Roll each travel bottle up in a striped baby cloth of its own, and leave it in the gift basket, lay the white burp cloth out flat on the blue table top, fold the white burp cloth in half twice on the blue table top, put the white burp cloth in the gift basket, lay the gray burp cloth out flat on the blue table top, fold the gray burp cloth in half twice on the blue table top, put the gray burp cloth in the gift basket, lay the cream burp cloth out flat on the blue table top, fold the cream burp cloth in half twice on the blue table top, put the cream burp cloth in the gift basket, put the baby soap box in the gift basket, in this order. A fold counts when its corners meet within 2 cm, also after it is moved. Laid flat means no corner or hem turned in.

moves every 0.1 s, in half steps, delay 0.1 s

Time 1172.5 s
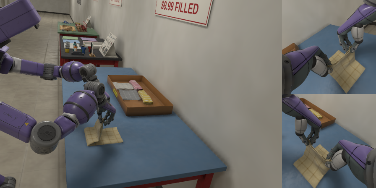C521 R474636496477597509579513561000t515540623i521555625m504555625r488549622e438610411 L465636522488597478401487496000t515459623i520446625m504445624r488449621e380603562

R519530505 L519530507501498503500
R518528504497500501500 L517526506
R514522503 L511520504
R509516503 L507516505500500500500
L503508503
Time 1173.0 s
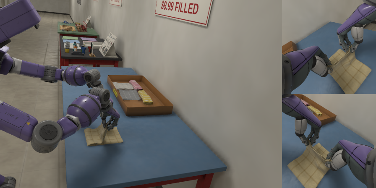C521 R478643498476597508578514561000t515540623i521555625m504555625r488549622e437611414 L469643523487597478401486495000t515459623i520446625m504445624r488449621e382605560

L501502503
R501502498
hold
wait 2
R503504499 L502504501
R506506500 L506506502
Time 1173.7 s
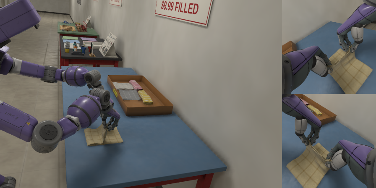C521 R478643498476597508578514561000t515540623i521555625m504555625r488549622e437611414 L469643523487597478401486495000t515459623i520446625m504445624r488449621e382605559

R510512502499500502500 L511510504499500502500
R513514505 L513514505
R517518506499500502500 L517518506499500502500
R519520507499500502500 L519520507501500503500
R521522508497500501500 L519520505501500503500
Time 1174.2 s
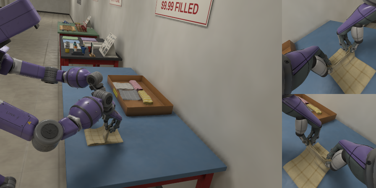C521 R482646499475596507578516560000t515540623i521555625m504555625r488549622e437611418 L473646524486596478401484496000t515459623i520446625m504445624r488449621e385606556

R521522508497500501500 L519522507
R519522507 L519522507499500502500
R519522507 L519522507
R519522507498500499500 L519520507
R519520507 L519522507502500501500
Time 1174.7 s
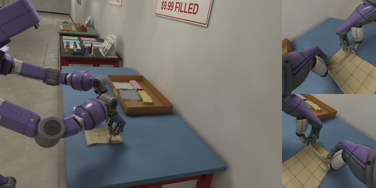C521 R487652501474596506578517560000t515540623i521554625m504555625r488549622e437610423 L478652526484596478402482496000t515459623i520446625m504445624r488449621e389606552

R519520507 L519522507
R519522507 L519522507
R517520506498500499500 L517518506503500499500
R513518505 L514516507
R509512503499498497500 L511512504
